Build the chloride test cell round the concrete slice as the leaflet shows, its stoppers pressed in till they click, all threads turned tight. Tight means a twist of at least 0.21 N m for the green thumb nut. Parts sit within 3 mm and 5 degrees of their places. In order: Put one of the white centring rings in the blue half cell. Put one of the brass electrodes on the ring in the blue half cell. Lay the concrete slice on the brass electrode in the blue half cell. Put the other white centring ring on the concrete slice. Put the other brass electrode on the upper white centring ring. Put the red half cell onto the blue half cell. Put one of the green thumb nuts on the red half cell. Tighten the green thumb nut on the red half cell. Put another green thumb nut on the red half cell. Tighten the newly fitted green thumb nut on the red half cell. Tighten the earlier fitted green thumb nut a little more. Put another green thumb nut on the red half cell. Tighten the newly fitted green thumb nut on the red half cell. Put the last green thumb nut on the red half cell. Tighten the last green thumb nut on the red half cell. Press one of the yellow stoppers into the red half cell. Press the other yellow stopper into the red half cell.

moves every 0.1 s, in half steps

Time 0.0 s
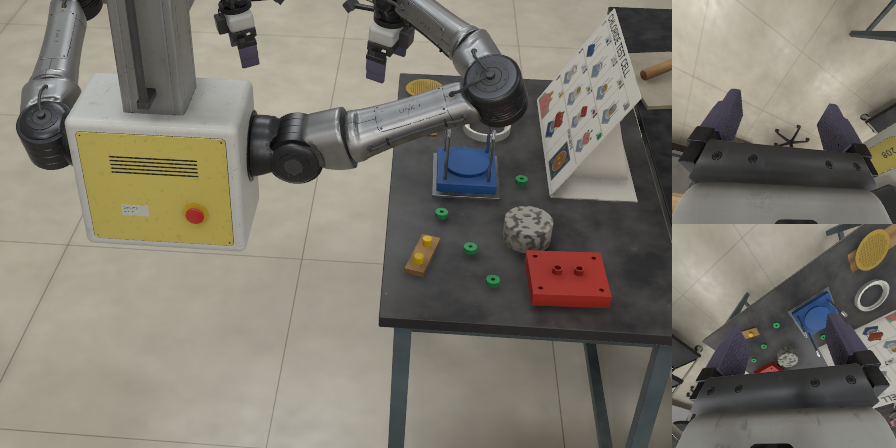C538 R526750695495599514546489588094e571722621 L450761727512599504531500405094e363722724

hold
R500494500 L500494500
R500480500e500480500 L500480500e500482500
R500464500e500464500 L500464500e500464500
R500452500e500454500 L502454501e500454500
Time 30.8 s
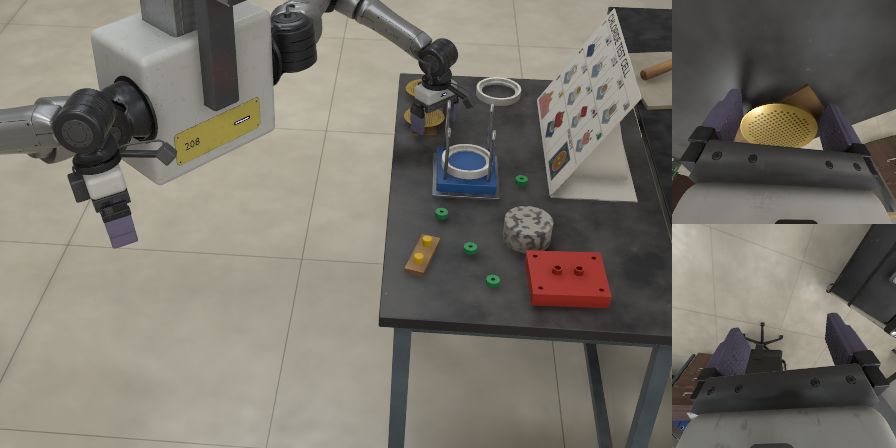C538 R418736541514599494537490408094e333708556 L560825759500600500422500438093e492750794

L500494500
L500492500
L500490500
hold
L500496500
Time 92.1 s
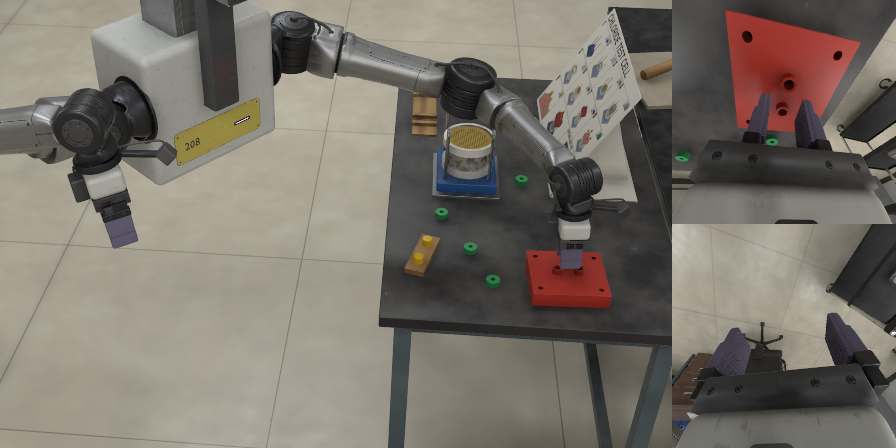C538 R418736541514599494537489408094e333708556 L614812611504600497495497400033e567757681

L505534499508500510500
L503524499
L500512500
hold
hold
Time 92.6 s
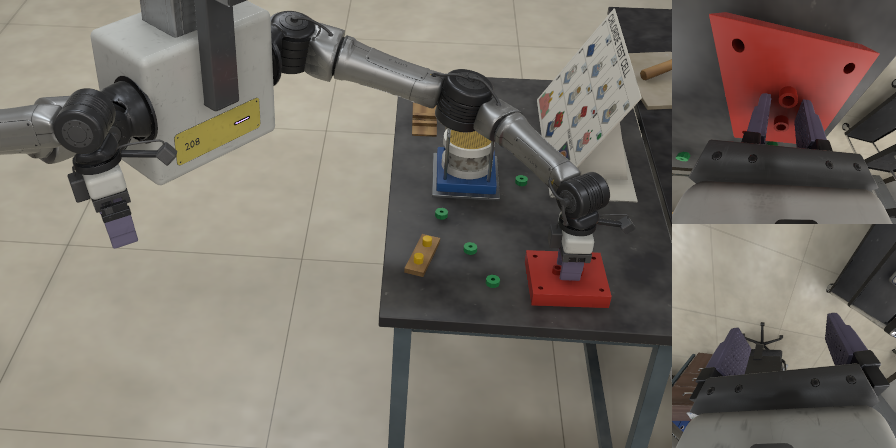C538 R418736541514599494537490408094e333708556 L614817611500600500495500400033e565759675

L502500501500498500476
hold
L500500500
hold
hold
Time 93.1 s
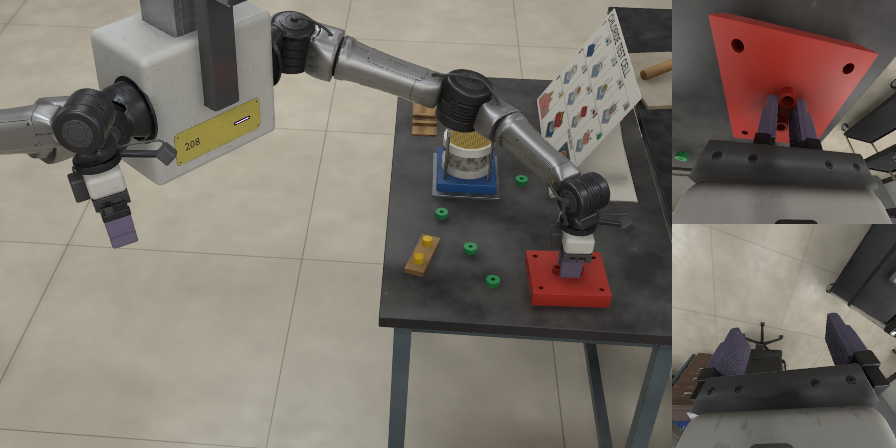C538 R418736541514599494537489408094e333708556 L614817611500600500496500400017e565759675

hold
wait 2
L500492500
L500482500
L501462503500502500500
L501442505498506499500
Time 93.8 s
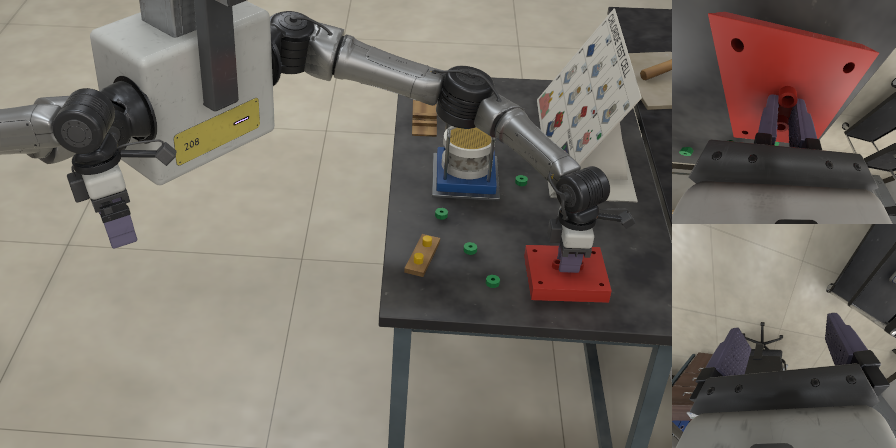C538 R418736541514599494537490408094e333708556 L614813612500600500495500400017e566757676

L497424517498512499500
L488418532500520500500
L481420547500528500500
L479424555500534500500
L477424558499538502500
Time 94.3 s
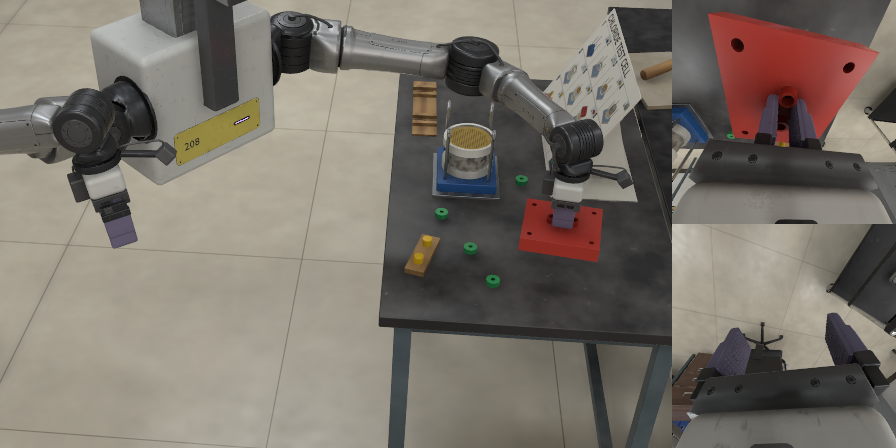C538 R418736541514599494537490408094e333708556 L609793623501600500471500404017e570749692

L476424560499538502500
L476424560500538500500
L476428560500538500500
L474434563502538501500
L471442567502536501500
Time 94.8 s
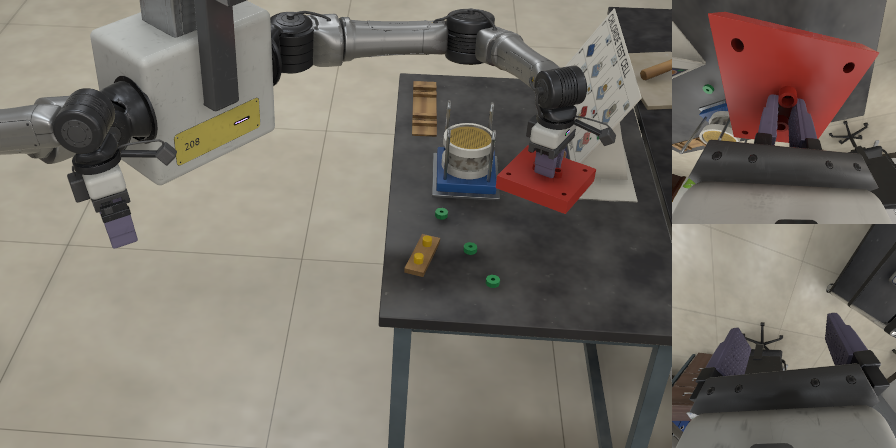C538 R418736541514599494537490408094e332708556 L602775640500600500440500420017e570742712

L470452569500536500500
L470460573500538500500
L469468579500538500500
L468476581499538502500
L466484584499538502500
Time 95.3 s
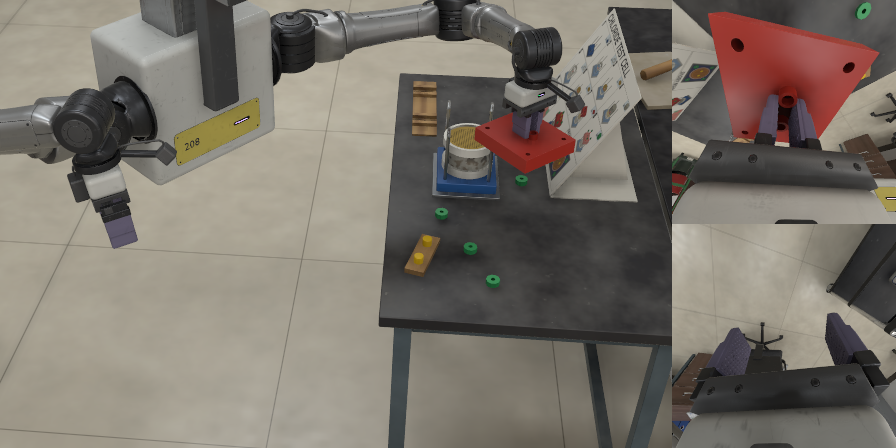C538 R418736541514599494537490408094e333708556 L593767660500600500416500446017e566739732

L464492588500538500500
L463496590502536501500
L463496590502536501500
L464496588500538500500
L464498588500538500500
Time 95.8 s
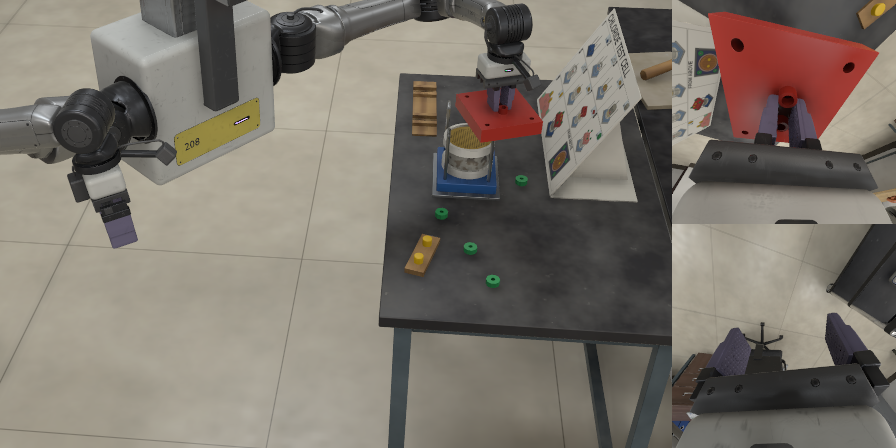C538 R418736541514599494537490408094e332708556 L583766684501600500402500478017e554739755

L464498588500536500500
L464498583499534502500
L471506571500530500500
L478518557500524500500e451502547
L485530537502516501500e464506532
